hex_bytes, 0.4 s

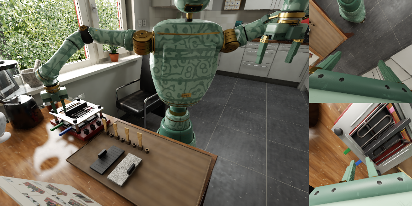R -513 442 704, 0 100 0, 84 0 54, 31. L 444 141 573, 0 100 0, 99 0 11, 110. Base. Camera 595, 0 49 87, 100 0 0

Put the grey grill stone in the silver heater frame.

318A498697ED804AF4B87800800800800800800000800800800
